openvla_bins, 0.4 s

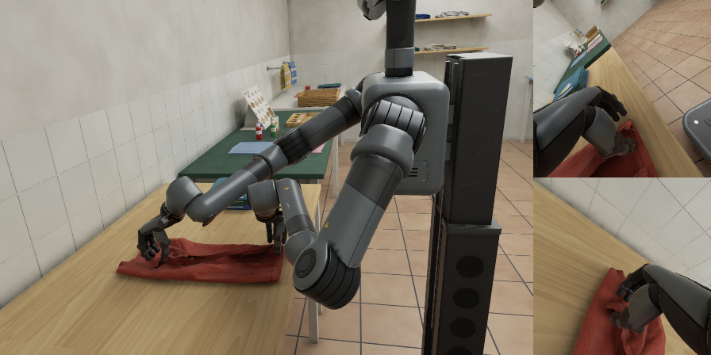R -304 217 1082, 4 94 34, -91 -11 39, 31, tips 17 23 124, 26 70 125, 6 70 124, -15 70 121. L 36 194 1129, 7 94 33, -15 34 -93, 44, tips 17 -17 123, 26 -77 124, 6 -77 125, -15 -77 121. Base. Camera 586, -7 -94 -33

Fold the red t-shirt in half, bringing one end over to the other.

131 113 118 128 128 128 82 128 128 128 128 128 128 128 128 128 128 128 128 124 130 111 128 128 128 117 128 128 128 128 128 128 128 128 128 128 128 128 128 128 128
